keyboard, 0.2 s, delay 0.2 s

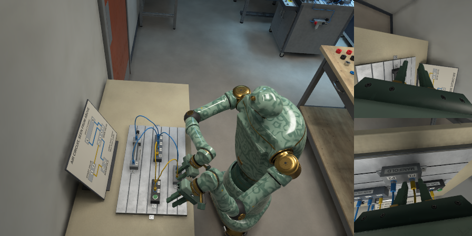R 109 1246 729, -57 82 -10, 17 0 -99, 28. L 66 1102 513, -72 67 -18, -69 -70 18, 28. Base. Camera 1324, 6 74 67, 100 -8 0

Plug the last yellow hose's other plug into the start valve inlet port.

R> d9 r17 w2
